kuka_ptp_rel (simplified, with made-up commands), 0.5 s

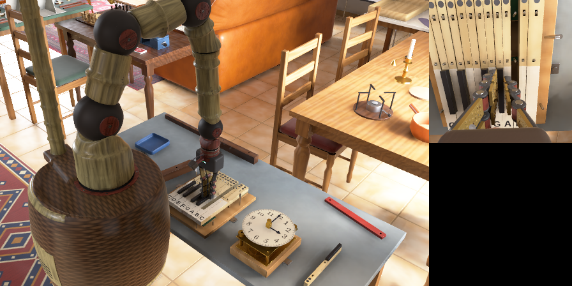R joints 0 20 51 103 6 4 -14, 414 1 65, 0 1 -100, 14 -99 -1, 10. Torso joints 342. Base. Camera -385 -969 1095, 54 64 -54, 77 -64 2

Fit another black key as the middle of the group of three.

PTP_REL {A1 -0.04, A2 0.04, A3 -0.25, A4 0.24, A5 -0.73, A6 -0.06, A7 0.67}
GRIP(25.1)
